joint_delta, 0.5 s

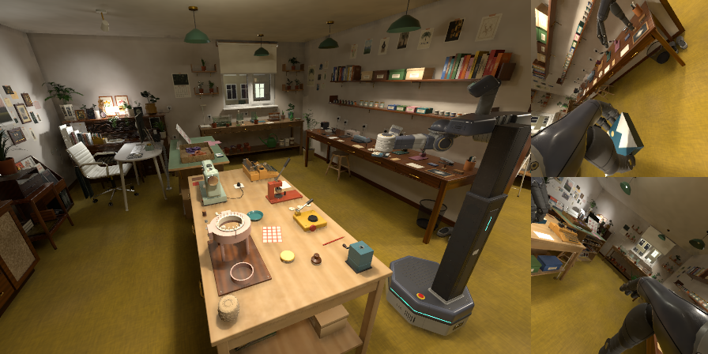R joints 74 99 -108 129 17 -32 82, 469 -181 267, 40 14 -91, 85 31 42, 96, tips 15 -12 123, 21 106 124, 4 106 125, -13 107 122, -28 104 102. L joints 67 90 -87 121 77 -54 -8, 449 170 267, 30 17 -94, -50 87 0, 65, tips 16 -8 125, 21 -88 125, 4 -88 126, -12 -82 122, -28 -84 109. Torso joints 695. Base. Camera -722 1536 787, 86 -31 -40, -35 -94 -2

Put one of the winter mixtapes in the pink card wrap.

R497499499496501501500500 L497500499496500500499485t500481499i500510500m500507499r500502500 B517500500
